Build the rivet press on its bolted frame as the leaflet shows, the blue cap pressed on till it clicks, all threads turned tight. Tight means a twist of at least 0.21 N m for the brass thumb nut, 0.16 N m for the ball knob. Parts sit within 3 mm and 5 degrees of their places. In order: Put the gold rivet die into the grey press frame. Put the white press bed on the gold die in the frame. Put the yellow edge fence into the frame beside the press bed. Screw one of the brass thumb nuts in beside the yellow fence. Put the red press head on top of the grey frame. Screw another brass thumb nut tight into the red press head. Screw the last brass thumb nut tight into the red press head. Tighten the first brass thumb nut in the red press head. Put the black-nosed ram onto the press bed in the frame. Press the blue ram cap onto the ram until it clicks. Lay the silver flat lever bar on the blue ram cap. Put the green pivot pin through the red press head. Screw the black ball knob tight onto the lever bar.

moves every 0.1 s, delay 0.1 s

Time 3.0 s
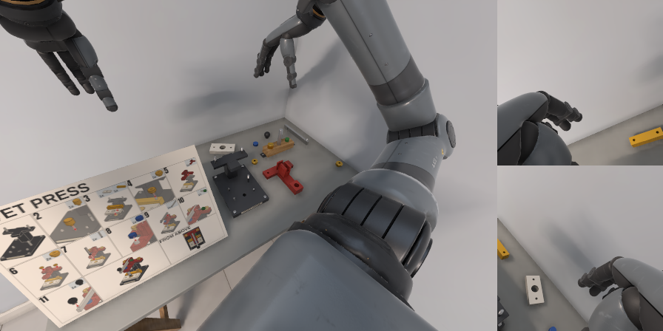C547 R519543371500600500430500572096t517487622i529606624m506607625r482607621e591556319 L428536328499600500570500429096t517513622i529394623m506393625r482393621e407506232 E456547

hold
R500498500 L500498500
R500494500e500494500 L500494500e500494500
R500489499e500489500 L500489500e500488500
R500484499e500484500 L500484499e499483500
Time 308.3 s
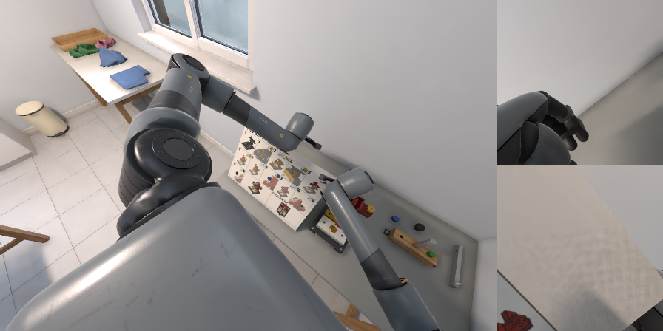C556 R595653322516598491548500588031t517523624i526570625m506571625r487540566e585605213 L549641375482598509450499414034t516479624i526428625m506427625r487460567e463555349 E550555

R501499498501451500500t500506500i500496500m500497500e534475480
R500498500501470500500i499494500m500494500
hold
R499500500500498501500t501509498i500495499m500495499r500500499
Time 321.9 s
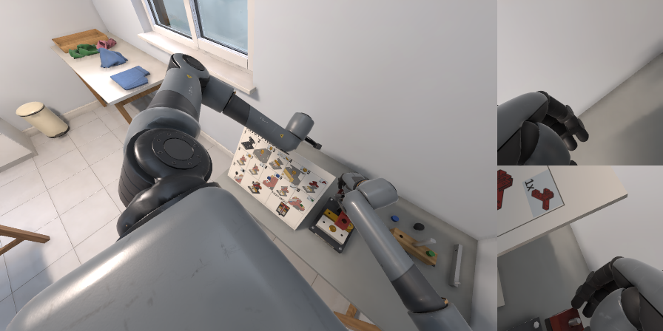C556 R595654322519598499504500600031t517523623i526570625m506570624r487540567e591602210 L549641376482598510450499414034t516479624i526428625m506427625r487460567e462555350 E550555

Rm500496500
Rt500499500i500499500m500501500
R500500500500512500500t501508498i500494499m500497499r500500499
R500500501500532500500t500500501i500498500m500498500r500500501
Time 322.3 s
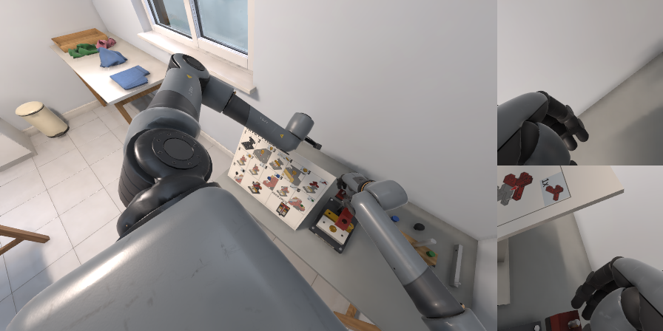C556 R595653322518598502496499600025t517527623i526570625m506567624r487540567e594599208 L549641375482598509450499414034t516479624i526428625m506427625r487460567e463555350 E550555

R499500502500546500500t500501500i500496500r500500501
R499500503500551500500t501509498i500495499m500495499r500500499e466516528
R499500502500541499500t501510498i500495499m500496499
R500500501500521499500t500502499i500500499m500501499r500500499
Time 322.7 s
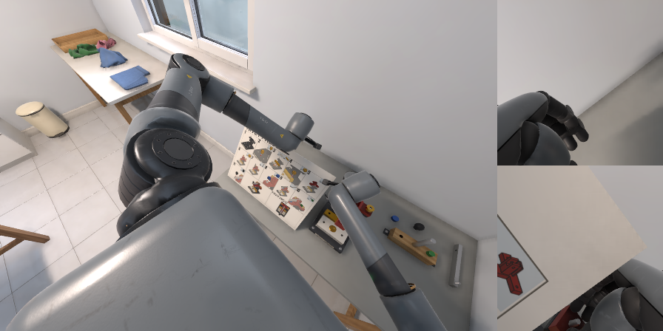C556 R595654323514599490557500582014t517533622i525564624m506563624r487540566e583606216 L549641376482598509450499414034t516479624i526428625m506427625r487460567e463555350 E550555

R501500499500495499500t499490502i501506501m500507501r500500501
R501499497500468499500t499486502i501508501m500509501
R501500496500453500500e533487472
R500500497500448500500e538477476
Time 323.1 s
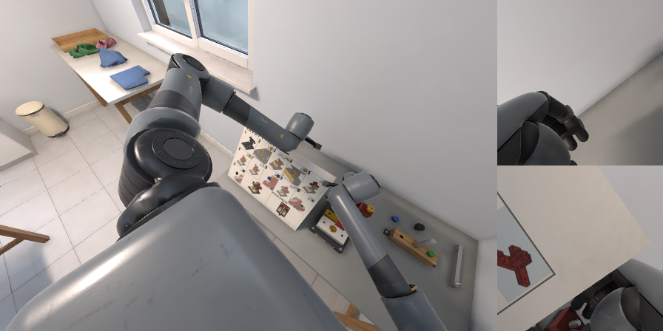C556 R595654323517598493540499592026t517527623i526569624m506569624r487540567e583606215 L549641375482598509450499414034t516479624i526428625m506427625r487460567e462555350 E550555

R501499499500459500500t500504500i500496500m500496500
R500499500500480501500i500496500
Ri500496500
Rt500503500i500499500m500499500
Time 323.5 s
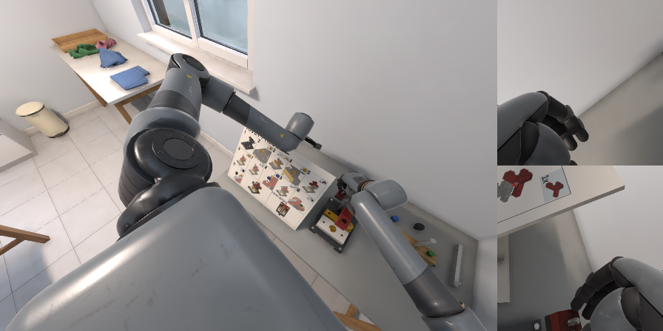C556 R595654322518598502494499600023t517528623i525567624m506567624r487540567e594598208 L549641375482598509450499414034t516479624i526428625m506427625r487460567e462555350 E550555

R500499500500512500500t501513497i500494499m500495499r500500498
R500500501500532500500t500501500i500499500m500499500r500499500
R499501502500547500500t501510497i500495499m500495498r500500498
R499500503500551500500t499493502i500501501m500501501r500500501
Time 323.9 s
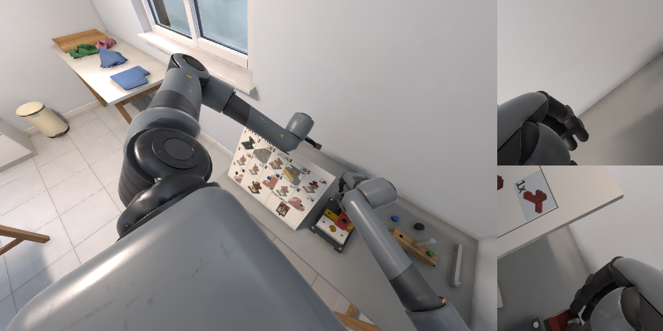C556 R595654323517598496525500597013t517535622i525564624m506564624r487540566e590602211 L549641376482598510450499414034t516479624i526428625m506427625r487460567e462555350 E550555

R499499502500540499500t500489501i501507501m500507501
R499500501500521499500t499487502
R501500499500495499500
R501500497500469499500e522494479
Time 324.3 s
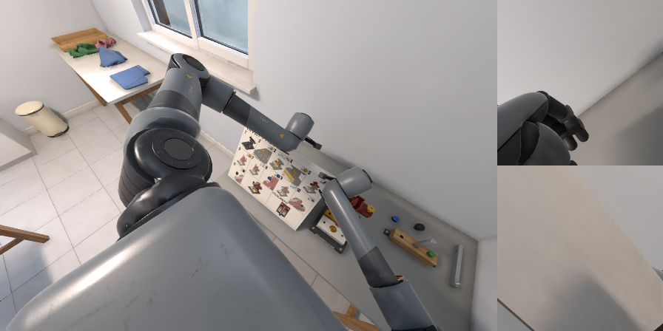C556 R595653323513598489564500577028t517525624i526569625m506570625r487540567e579607219 L549641375482598509450499414034t516479624i526428625m506427625r487460567e463555349 E550555

R501500496500453500500
R501500497500448500500
R501499499501459500500t500505500i500498500m500495500
R500499500501480501500e516486494
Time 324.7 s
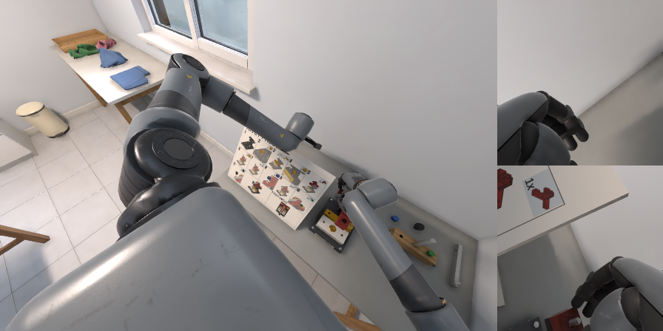C556 R595654322519598500504500600031t516523624i526571625m506571625r487540567e590602210 L549641376482598510449499414034t516479624i526428625m506427625r487460567e462555350 E550555

Rt500505500m500495500
Rt501509498i500494499m500497499r500500499
R500500500500512500500t500501500i500496500m500499500r500500501
R500500501500532500500t501505498i500496499m500497499r500500499
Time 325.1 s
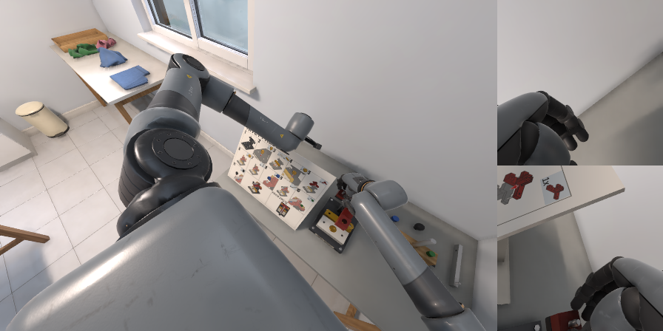C556 R595654322518598502496499600018t517531623i525567625m506565624r487540566e594599208 L549641375482598509450499414034t516479624i526428625m506427625r487460567e462555350 E550555

R499500502500546500500t500497500i500499500m500500501r500500501
R499500503500551500500
R499500502500541499500t500491501i501506500m500507500
R499500501500521499500m500506500
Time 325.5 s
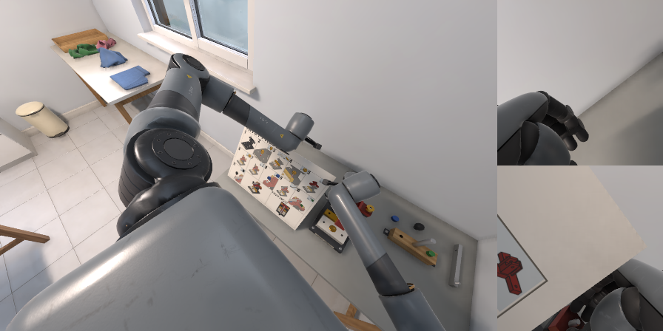C556 R595653323514599490557500582018t517530623i525565624m506565625r487540567e582607216 L549641376482598509450499414034t516479624i526428625m506427625r487460567e463555350 E550555

R501500499500495499500e506498497
R501500498500468500500
R501500496500453500500
R500499496500448500500e536478475
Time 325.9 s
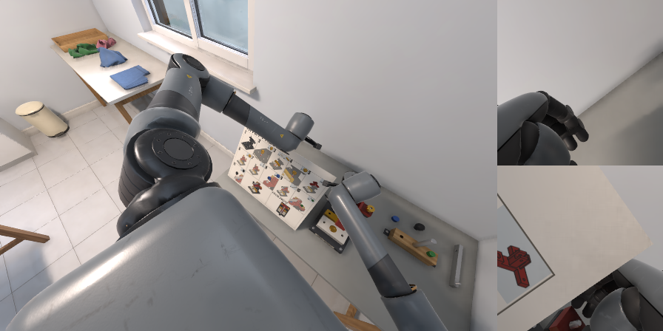C556 R595654323517598495531500595030t517524623i526570624m506570625r487540567e586605212 L549641376482598509449499414034t516479624i526428625m506427625r487460567e462555350 E550555

R500499498500459500500t500505500i500497500m500495500e531476485
R501499500501480500500
Ri500497501m500495500
R499499500500500501500i500497500
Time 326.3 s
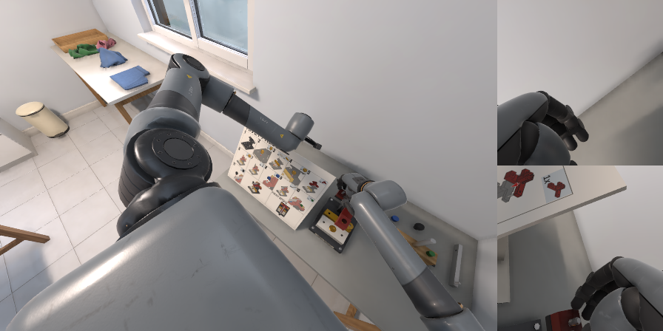C556 R595654322519598502494499600022t517528623i525568624m506565625r487540567e594599208 L549641375482598509450499414034t516479624i526428625m506427625r487460567e462555350 E550555

R499499500500512501500t500502499i500499500m500498499r500500499
R500500502500532500500t500510498i500496499m500495498r500500497
R500501502500546500500t500502500i500499500m500499500r500500499
R499500503500551500500t500506498i500496499m500497499r500500498
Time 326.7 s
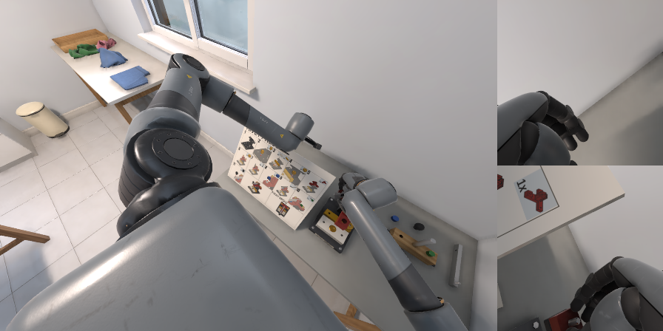C556 R595654323517598496525500597014t517533622i525565624m506562624r487540565e589603210 L549641376482598510450499414034t516479624i526428625m506427625r487460567e462555350 E550555

R499500502500541499500t500502499m500499499
R499500501500521499500t500497500i500502500m500503500r500500501
R501500499500495499500t500490502i501506501m500508501
R501500497500468499500t499488502i501508501m500509501r500500502e523493479
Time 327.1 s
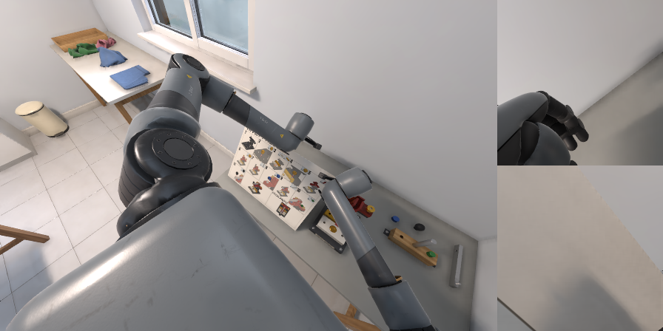C556 R595654323513599489564500576013t517534622i525564624m506563623r487540565e578608219 L549642375482598509450499414034t516479624i526428625m506427625r487460567e463555349 E550555

R501500496500453500500m500506501
R501500496500448500500
R500499498500459500500t500504500i500496500m500496500
R500499500500480501500m500495500
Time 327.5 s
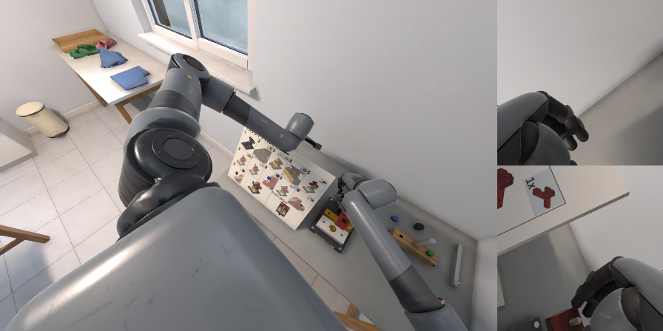C556 R595654322519598500504499600030t516524624i526571625m506570625r487540567e589603210 L549641376482598510449499414034t516479624i526428625m506427625r487460567e462555350 E550555

Rm500495500
Rt500504500m500499500
R500499500501500500500t501512497i500495499m500495498r500500498
Rt500502500i500499500m500498500r500499500
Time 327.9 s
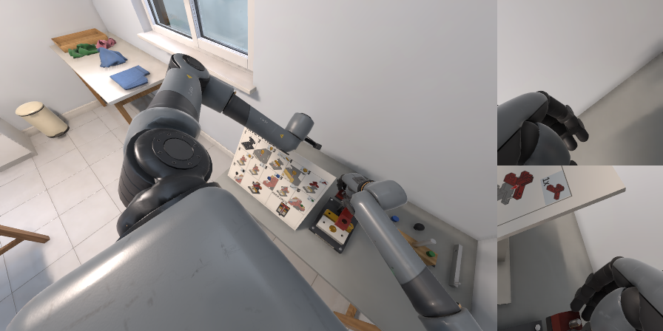C556 R595654322518598502494499600020t517530623i525566624m506565624r487540567e593600208 L549642375482598509450499414034t516479624i526428625m506427625r487460567e463555350 E550555

Rt500498500i500499500m500500501r500500501
Rm500502501r500500501
hold
R500500500499512500500
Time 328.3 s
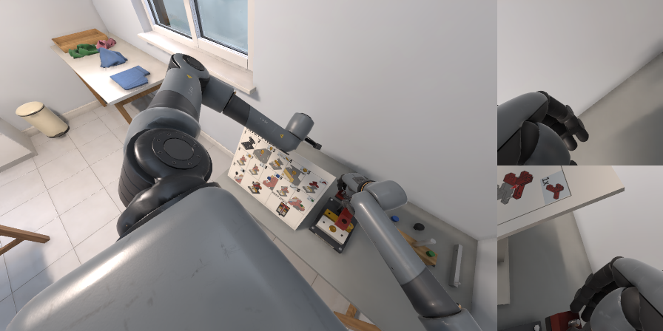C556 R595654322518598502494499600018t517530623i525564624m506564625r487540567e593600208 L549642375482598509450499414034t516479624i526428625m506427625r487460567e462555350 E550555

R500500501499532500500
R499500502500546500500
R499500503500551499500e467515528
R499500502500541499500t500494500i501507500m500506500
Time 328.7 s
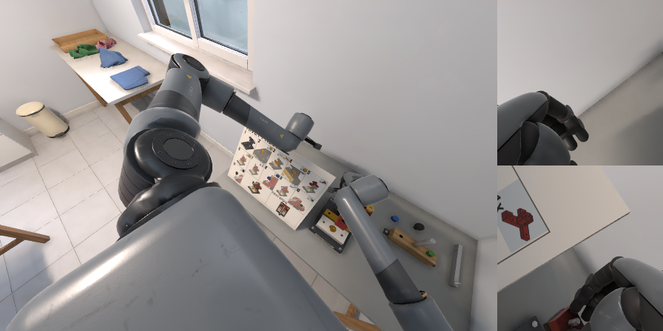C556 R595654323515599493543500590019t517529623i525564624m506565625r487540567e585606213 L549641376482598510450499414034t516479624i526428625m506427625r487460567e462555350 E550555

R500500501500521499500i501508500
R501500499500495499500
R500500498500468500500i500502500
R500500496500452500500e532487471
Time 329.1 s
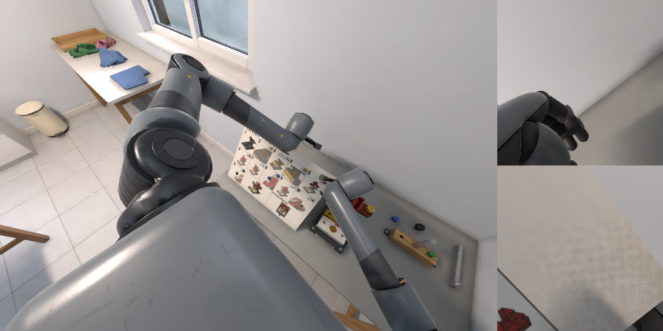C556 R595654323515598490556500583031t517524623i526571624m506570625r487540567e579607218 L549642375482598509450499414034t516479624i526428625m506427625r487460567e463555349 E550555

R501499497500448500500e538478475
R501499498501459500500t500505500i500496500m500495500
R500499500501480501500t500504500
Rt500504500m500495500
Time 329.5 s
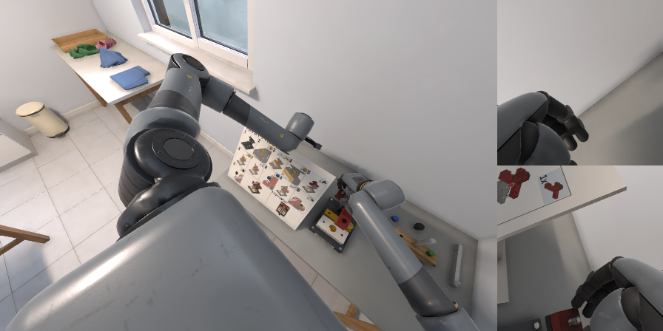C556 R595654322519598502495499600027t517526623i526569624m506569625r487540567e592600209 L549641376482598510450499414034t516479624i526428625m506427625r487460567e462555350 E550555

Rt500502500i500496500
R500500500500513500500t501507499m500496499r500500499
R500500501500533500500t500500501i500500501m500499500r500500501
R499501502500546500500t500504499i500499500m500497499r500500499
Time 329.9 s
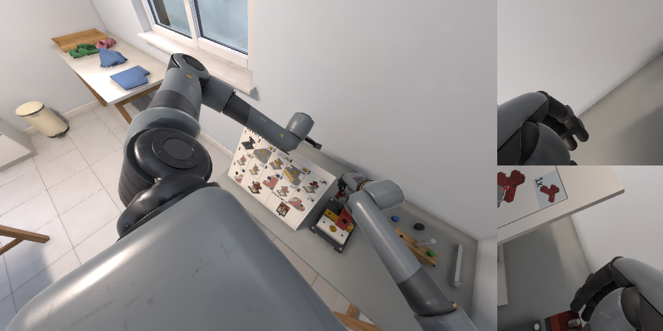C556 R595654322518598499508499600018t517531623i525565624m506564624r487540566e592601209 L549641376482598509450499414034t516479624i526428625m506427625r487460567e462555350 E550555

R499500503500551500500t501513496i499493498m500494498r500500498
R499500502500541499500t501512496i499493498m500495498
R500500501500521499500t500501500i500500499m500501500r500500499
R502500499500495499500t499487502i501508501m500509501r500500502e506497497
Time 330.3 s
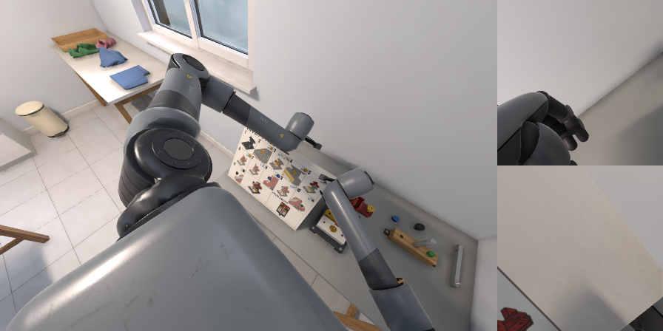C556 R595653323513599489564500576004t518540620i525560623m506560623r487540565e579608218 L549641375482598509450499414034t516479624i526428625m506427625r487460567e463555349 E550555

R502500497500468500500t499484503i501511502m500511502
R501500496500452500500t499487502
R500500497500448500500e537479475
R500500498500459500500t500502500i500498500m500498500
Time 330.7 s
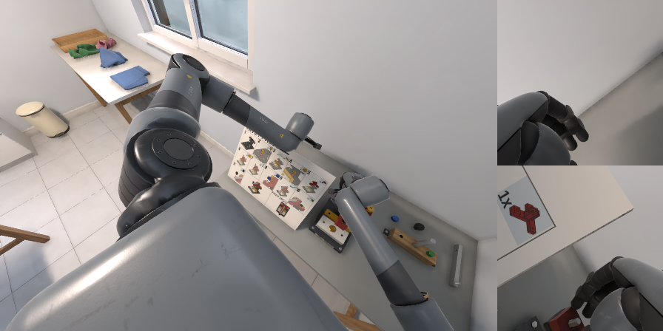C556 R595654323518598497521499598029t517524623i526570625m506570625r487540567e585605212 L549641376482598510449499414034t516479624i526428625m506427625r487460567e462555350 E550555

R500499500501480501500t501513498i500495499m500495499r500500499
Rt502526493i499489497m500489496r500500497
R499499500500500500500t500501500i500498500m500498500r500500501
R500500500499512500500t500499500i500499500m500499500r500500501
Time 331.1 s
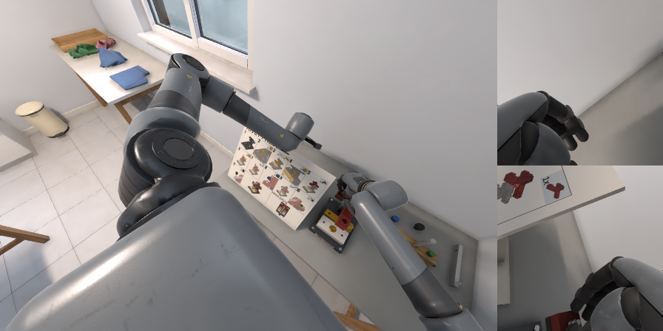C556 R595654322518598502494499600009t517538621i525563623m506563622r487540565e593600208 L549641375482598509450499414034t516479624i526428625m506427625r487460567e462555349 E550555

R499500502500532500500t501508497i500496499m500496499r500500499
R499501502500546500500t503522492i499489497m500489496r500500497
R499500503500551500500t502518494i499491498m500491497
R499499503500541499500t501511496i500496499m500496499
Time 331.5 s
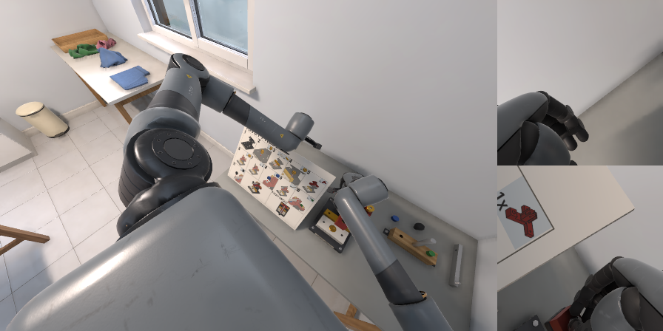C556 R595654322515599493542500591000t517541620i524557622m506558621r487540564e585606213 L549641376482598510450499414034t516479624i526428625m506427625r487460567e462555350 E550555

R502498503500521498500t501498500i501506501m500504501r500500501
R503499501500495499500t500485503i501513502m500510502r500500503
R503500499500469500500t499481504i501514503m500512503e523493479
R502501496500453500500t499481503
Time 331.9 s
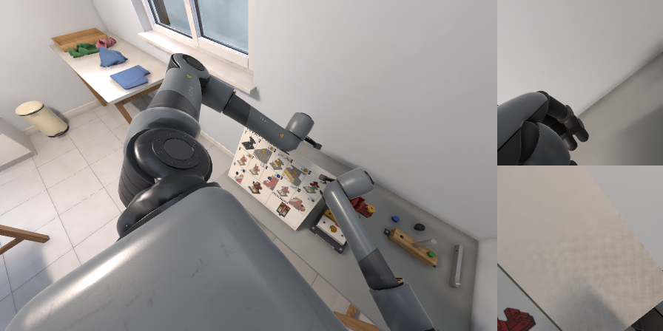C556 R595654323515598490556500583012t518535621i525564623m506564623r487540565e579608218 L549641375482598509449499414034t516479624i526428625m506427625r487460567e463555349 E550555

R501499496500448500500t499491501
R500499497501459500500t500503500i500496500m500495500e530478484
R500499500501480500500t501514498i500496499m500495499r500500499
R500500501t502526493i499490497m500490496r500500497
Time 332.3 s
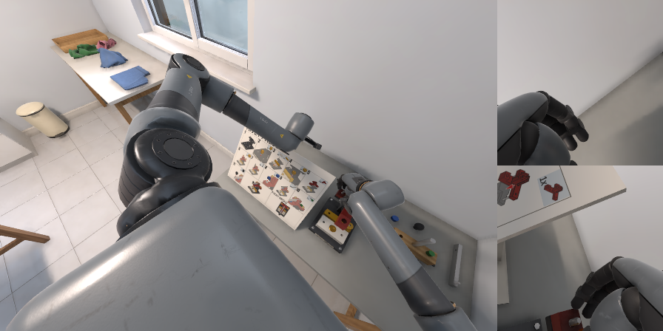C556 R595654322519598502496499600027t517525623i525568625m506568625r487540567e592601209 L549641376482598510450499414034t516479624i526428625m506427625r487460567e462555350 E550555

R499500500500500501500t504534487i499486496m500487494
R500500500500512501500i499488496r500500497
R500499503500532500500t502518493i500494498m500494498r500500497
R500498506500546500500t498483504i501508503m500509505r500500503
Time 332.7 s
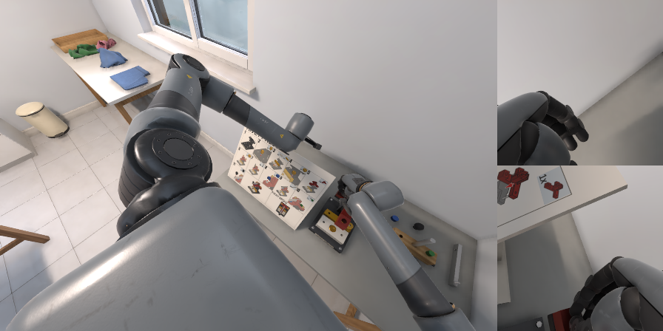C555 R595654322517598499507500600000t518544619i525557622m506556620r487540563e592601209 L549641376482598510450499414034t516479624i526428625m506427625r487460567e462555350 E550555

R500499507500551499500t499479505i501510504m500510505
R501500505500540499500t500474504i501515504m500515505
R501500501500521499500t500486501i501510501m500510501
R502500497500496499500t500496500i501509501m500505500e510496496
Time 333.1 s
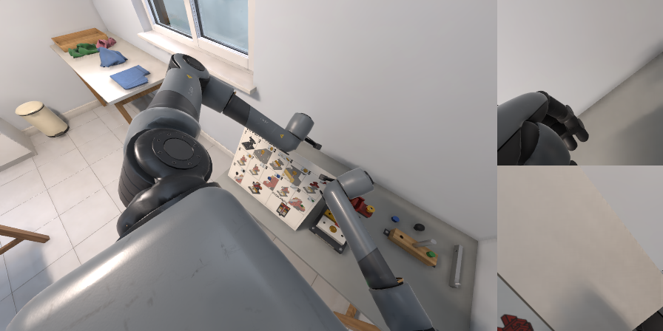C556 R595654323513599489564500577030t517522624i525567625m506569626r487540566e579608218 L549642375482598509450499414034t516479624i526428625m506427625r487460567e463555349 E550555

R501500497500469499500t500503500i500502500m500500499e528491479
R501500496500453500500t500503500i500499500
R501499497500448501500e537478475
R500499499501459501500t500507499i499492499m500494499
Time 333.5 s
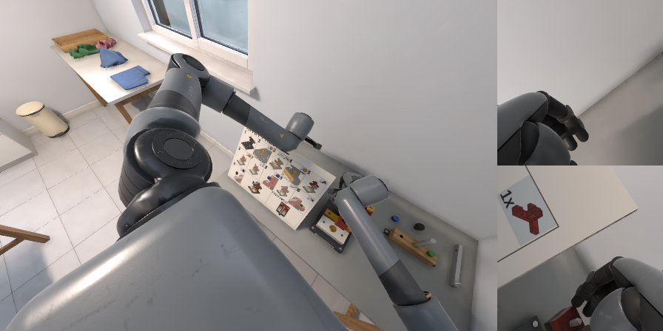C556 R595654322518598496522500598033t517522624i526572625m506571625r487540566e587604213 L549641376482598510449499414034t516479624i526428625m506427625r487460567e462555350 E550555

R500499500501480500500t500506500i500498500m500494500
Ri500499500
Rt500503499i500497499m500499499
R500499500500512501500t501513496i499490497m500494497r500500498
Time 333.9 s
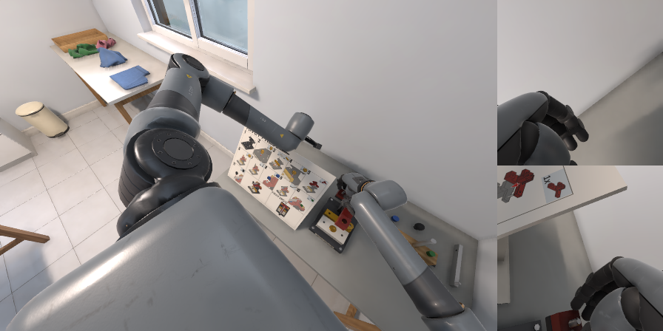C556 R595654322519598502494499600023t517528624i525569625m506566625r487540566e594599208 L549641375482598509450499414034t516479624i526428625m506427625r487460567e462555350 E550555

R500500501500532501500t500502499i500498499m500498499r500500501
R499501502500546500500t501508498i500497499m500495499r500500499
R499500503500551499500t501512496i500496499m500494498r500500497
R499499502500541499500t501511496i500496499m500495498r500500497
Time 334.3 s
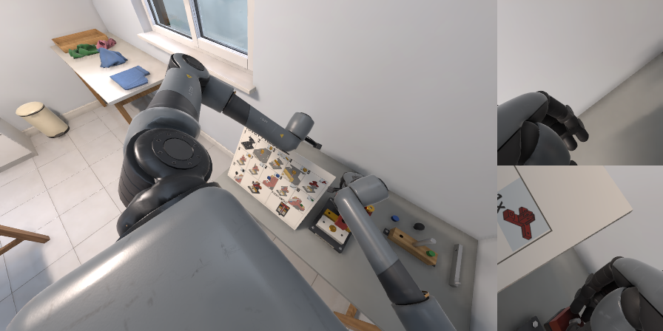C556 R595654323515599493542500591010t517535622i525563623m506562623r487540566e586605213 L549641376482598510450499414034t516479624i526428625m506427625r487460567e462555350 E550555

R499500501500521499500t500499500i500502500m500502500r500500499
R502500499500495499500t499487503i501509502m500510502r500500503e506496497
R502500497500468500500t499482504i501511502m500512503
R502500496500452500500t499485503
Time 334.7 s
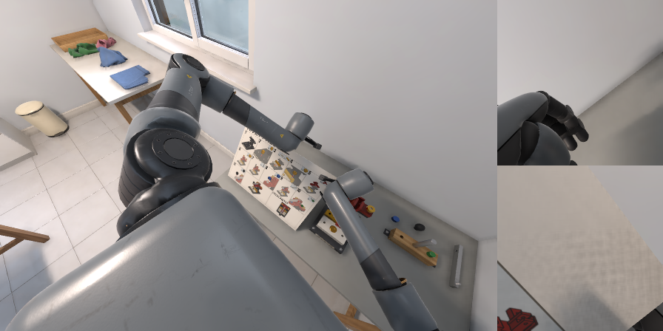C556 R595654323515598490556500583015t517534622i525565624m506565623r487540565e580607218 L549642375482598509450499414034t516479624i526428625m506427625r487460567e463555349 E550555

R500500497500448500500t500492501e537479476
R500500499500459500500t500503500i500497500m500495500
R500499500501480501500m500495500
Rm500495500
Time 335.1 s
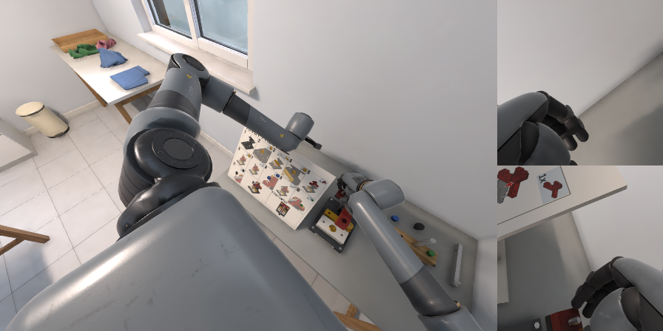C556 R595654322519598501496499600027t517525623i526569624m506568625r487540566e593599209 L549641376482598509449499414034t516479624i526428625m506427625r487460567e462555350 E550555

R499500500500499500500t500501500i500501500m500499500
Rt500507499i500498500m500497499r500500499
Rt500501500i500499500m500499500r500500501
Rt500504499m500497499r500500499
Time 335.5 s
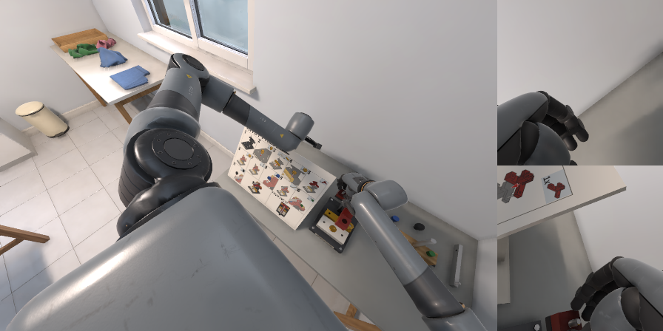C556 R595654322518598502494499600019t517530623i525567624m506564624r487540566e594598209 L549641376482598509450499414034t516479624i526428625m506427625r487460567e462555350 E550555

R499500500500512500500t501512497i500494499m500494498r500500498
R499500501500532500500t500498500i500499500m500501500r500500501
R499500502500546500500r500500501
R500500503500551500500t499491502i500502501
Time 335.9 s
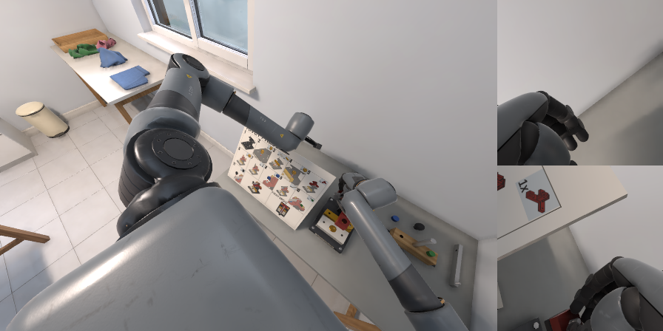C556 R595654323517598496524499597011t517535622i525563624m506562623r487540566e590602210 L549641376482598509450499414034t516479624i526428625m506427625r487460567e462555350 E550555

R500500502500541499500t500491501i501507501m500507501
R500500501500521499500t500493501i501508501
R501501499500495499500i501509500m500505500e505497496
R501501498500469500500i500505500
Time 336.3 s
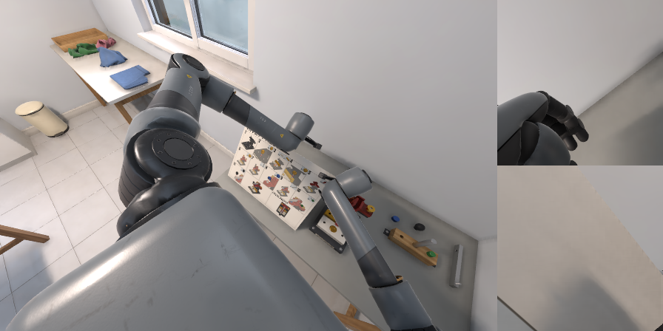C556 R595653323514598489564500577029t517525624i526570625m506569625r487540567e579607219 L549641375482598509450499414034t516479624i526428625m506427625r487460567e463555349 E550555

R501500496500453500500t500499500i500500499
R500499496500447500500i500498500e537479475
R500498498500458500500t500506500i500495500m500495500e532477485
R501499500501480501500
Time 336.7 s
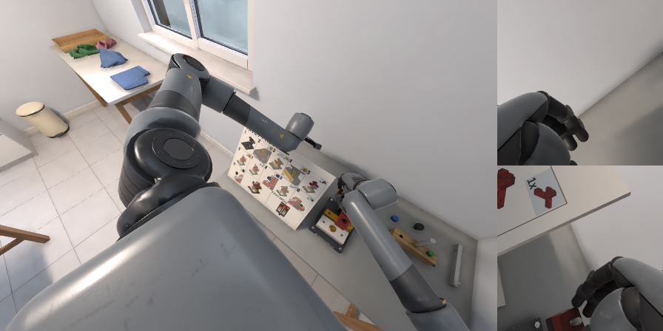C556 R595654322519598500504499600031t517523624i526572624m506570624r487540567e590602210 L549641376482598510449499414034t516479624i526428625m506427625r487460567e462555350 E550555

Rt500505500i500495500
R499499500500500500500t500501500i500499500m500499500
R499500500500512500500t500507498i500497499m500497499r500500499
R500500502500532500500t501514496i500494499m500494498r500500497
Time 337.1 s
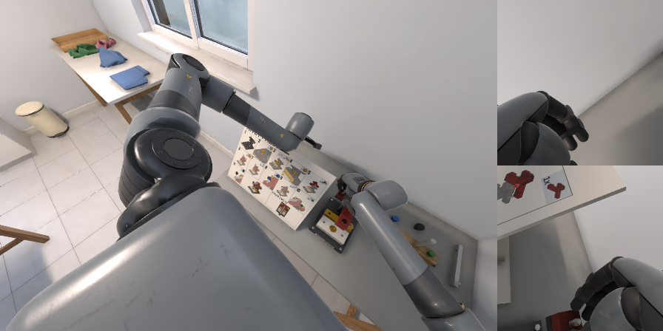C556 R595654322518598501496499600022t517529624i525567625m506566624r487540567e594599208 L549641375482598509450499414034t516479624i526428625m506427625r487460567e463555350 E550555

R500500502500546500500t502517495i499492498m500492497
R499500503500551500500t500496501i500502501m500501501r500500501
R499500502500541499500m500505502
R500500501500521499500t500489502i501507501m500507502
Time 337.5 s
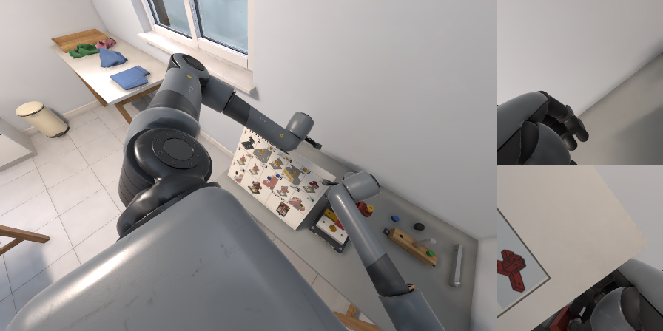C556 R595653323514599490557500582010t517536622i525563624m506562623r487540565e582607216 L549641376482598510450499414034t516479624i526428625m506427625r487460567e463555350 E550555

R501501499500494499500t500490501i501506501m500507501e506497497
R501501498500468500500t500492500m500506500
R501501496500453500500i500504500
R501500497500448500500i500502500e537479476
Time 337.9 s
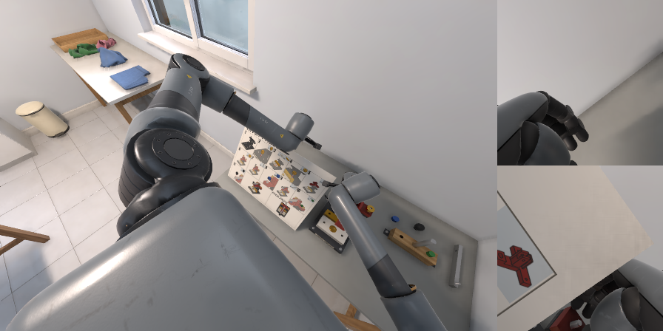C556 R595654323516598493540500592029t517524623i526570625m506570625r487540567e583606215 L549641376482598509450499414034t516479624i526428625m506427625r487460567e462555350 E550555

R500499498500459500500t500505500i500498499m500495500
R500498500501480500500i500499500m500495500
Rt500504500m500495500
R500499500t500503500i500498500m500499500
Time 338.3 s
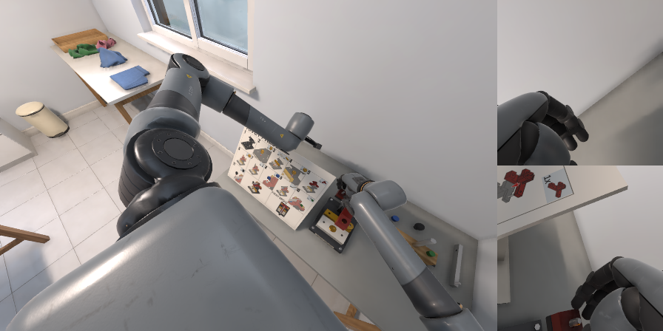C556 R595654322518598502494499600024t517527623i526570625m506566624r487540567e593599208 L549641375482598509450499414034t516479624i526428625m506427625r487460567e462555350 E550555

R500500500500512500500t501514496i499491498m500494497r500500498
R500500501499532501500t500501500i500495500m500499500r500500501
R499500502500546501500t500503500i500498500m500497500r500500501
R499500503500551499500t501510497i500495499m500494499r500500498
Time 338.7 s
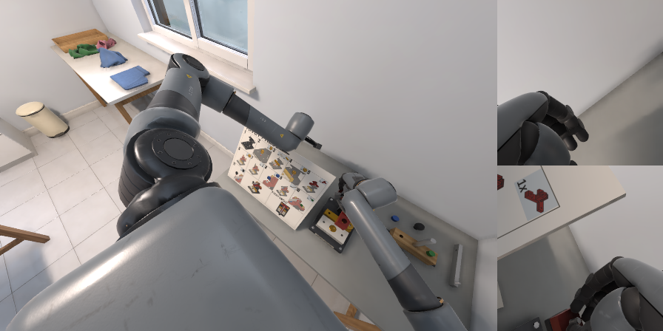C556 R595654323517599496525500597013t517534622i525564624m506563623r487540566e589603210 L549641376482598510450499414034t516479624i526428625m506427625r487460567e462555350 E550555

R499500502500540499500t501511497i500496499m500494498r500500498
R500501501500521499500t500501499i500501500m500501499r500500499
R502500499500495499500t499487502i501508501m500509501r500500502e506497497
R502500497500468500500t499483503i501509501m500511502
